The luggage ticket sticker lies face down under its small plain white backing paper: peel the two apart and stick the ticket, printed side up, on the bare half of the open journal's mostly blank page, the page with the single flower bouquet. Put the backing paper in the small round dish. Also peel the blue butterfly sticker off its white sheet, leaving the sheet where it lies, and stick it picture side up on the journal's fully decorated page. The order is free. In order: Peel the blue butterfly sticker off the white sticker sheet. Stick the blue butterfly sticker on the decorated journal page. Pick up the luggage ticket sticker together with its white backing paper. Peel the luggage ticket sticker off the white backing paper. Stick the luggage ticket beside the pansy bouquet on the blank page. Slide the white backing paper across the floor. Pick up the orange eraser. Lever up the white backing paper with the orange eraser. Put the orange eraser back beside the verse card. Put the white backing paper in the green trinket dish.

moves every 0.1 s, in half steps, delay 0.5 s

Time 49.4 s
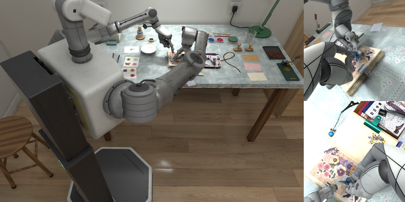C548 R538719540437575519578561513001t515532636i519551634m507547573r489544565e539654439 L517712557501599488410506543000t527415601i531381631m506456570r490459564e421670532

R500502494t499495500 L500516494
R499504496t499495500 L500524492
R499502496t499495500 L500524492
R499500496t499495500 L499520493
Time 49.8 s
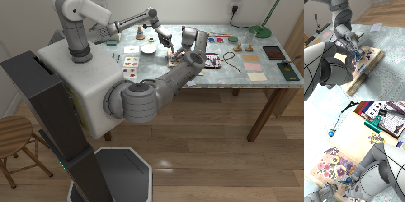C548 R538719540437575519578561513007t514526636i519551634m507547573r489544565e539654439 L517712557501599488410506543000t527415601i531381631m506456570r490459564e421670532

Rt499495500 L501516496
Rt499495500 L504514496
Rt499495500 L506512494
Rt499496500 L506510494
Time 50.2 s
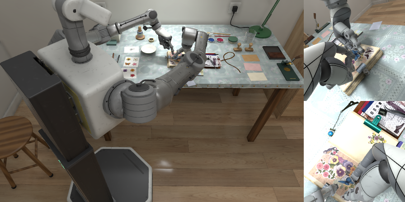C548 R538720540437575519578561513013t513520636i519551634m507547573r489544565e538654439 L517715557501599488410506543000t527415601i531381631m506456570r490459564e421671531

Rt499496499 L504506496
L503502497
hold
Rt499496499
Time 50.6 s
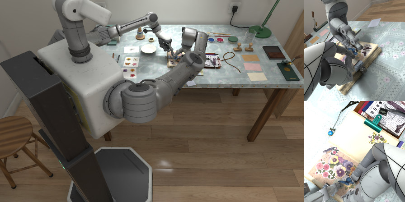C548 R538720540437575519578561513019t512514636i519551634m507547573r489544565e538654440 L517720556501599488410506543000t527415601i531381631m506456570r490459564e421673530

Rt499495499
hold
Rt499495499
Rt499495499 L499492496
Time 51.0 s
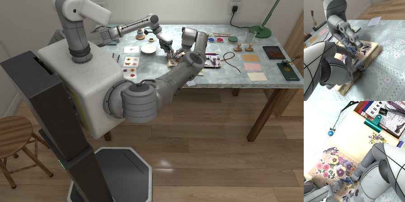C548 R538720540437576519578561513023t512510636i519551634m507547573r489544565e538654440 L519722556501599488410506543000t527415601i531381631m506456570r490459564e423674530

L497486494
L502482493
L506482492
L510486493
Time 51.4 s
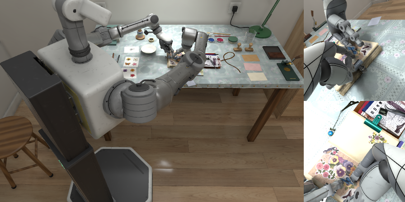C548 R538720540437575519578561513028t511505635i519551634m507547573r489544565e538654440 L519722556501599488410506543000t527415601i531381631m506456570r490459564e423674530

L510492496
R499498496 L511498497
L511500500
L511502500
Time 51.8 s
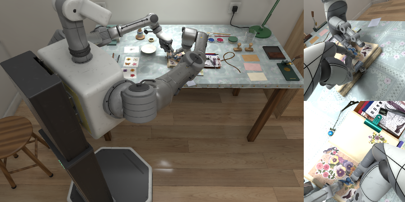C548 R538720540437575519578561513033t510500634i519551634m507547573r489544565e538654440 L518720556501599488410506543000t527415601i531381631m506456570r490459564e422673530

L508504500
L507504499
L507504499
hold
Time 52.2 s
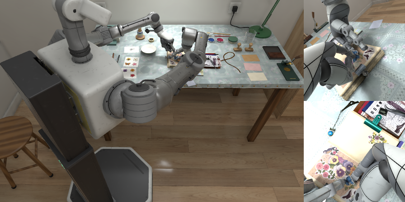C548 R538720540437575519578561513033t510500634i519551634m507547573r489544565e538654440 L521719555501599488410506543000t527415601i531381631m506456570r490459564e424672530

Ri500502501 Li500499500
L500502497
hold
Li499498499
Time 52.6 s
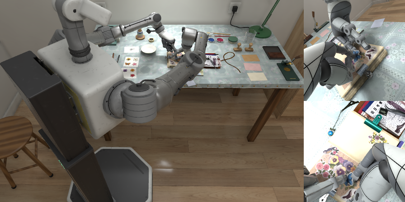C548 R538720540437576519578561513034t510500634i519552635m507547573r489544565e538654440 L523720556501599488410506543000t527415601i531382631m506456570r490459564e427672529

hold
R499498493 L499504496
R500498489 L500506494
R502498487 L499508493
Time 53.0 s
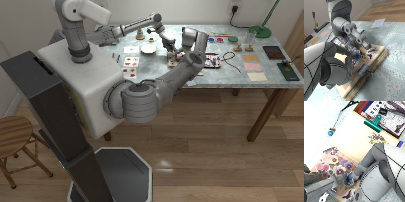C548 R538720540437575519578561513034t510500634i519553635m507547573r489544565e538654440 L523720556501599488410506543000t527415601i531382631m506456570r490459564e428672529

R504498487 L499510493
R504498487 L499512493
R504498487 L499512493
R504498487 L499512493i499503501
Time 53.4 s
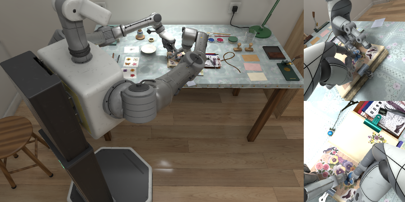C548 R538720539437575519578561513034t510500634i519554635m507547573r489544565e538654439 L523720556501599488410507543000t527415601i531381631m506456570r490459564e427672529

R504496487 L499512493i499503502
R504496487 L500512492
R503498489 L500512492i500505502
R503498489 Li500506502
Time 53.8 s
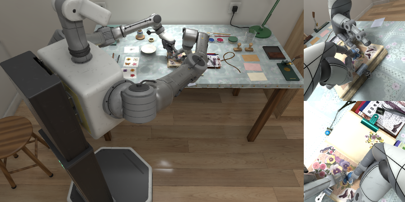C548 R539720538437575520578561513034t510500634i519554635m507547573r489544565e541655437 L523721555502599487410507543000t527415601i531378630m506456570r490459564e427673529

R503498489
R504498487 Li500505502
R503498489
R503496492
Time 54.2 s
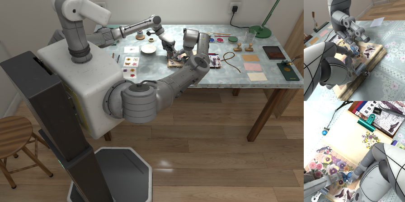C548 R540720536437576520578561513035t510500634i519555636m507547573r489544565e543656435 L523723555502599487410508543000t527415601i531378630m506456570r490459564e427674528

Li500504501
hold
hold
hold
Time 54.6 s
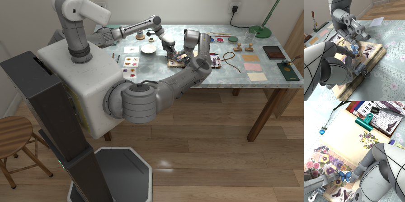C548 R541720534437576519578561513034t510500634i519554635m507547573r489544565e545657433 L523724554502599487410507543000t527415601i531381631m506456570r490459564e427674528

Li500504502
R499498499
hold
hold
hold
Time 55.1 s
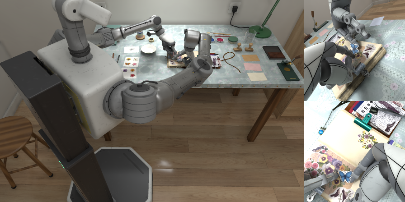C548 R541720534437575519578561513035t510500634i519554635m507547573r489544565e546657433 L523723554502599487410507543000t527415601i531381631m506456570r490459564e427674528

R500498497
hold
hold
hold
hold
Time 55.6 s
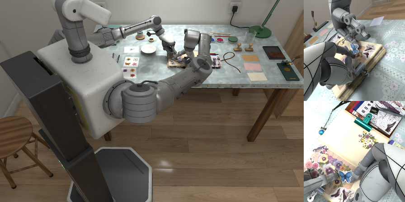C548 R541720534437575519578561513035t510500634i519554635m507547573r489544565e546657433 L523723554502599487410507543000t527415601i531381631m506456570r490459564e427674528

hold
hold
hold
Li499505501
hold
